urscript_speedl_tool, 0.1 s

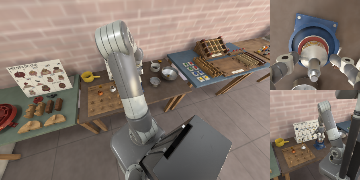R 10 658 611, -1 100 2, -45 -3 89, 59, tips 0 -43 176, 30 122 159, 0 40 178, -30 120 161. Base. Camera 792, 0 80 59, 100 0 0

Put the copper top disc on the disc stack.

speedl(in_tool([0.000, 0.001, -0.040, 0.00, 0.00, 0.00]), a=5)
rq_move(150)
set_thumb([0.000, 0.000, 0.000])
set_index([0.000, 0.000, 0.000])
set_middle([0.000, 0.000, 0.000])
set_ring([0.000, 0.000, 0.000])
set_base([0.000, 0.000, 0.00])
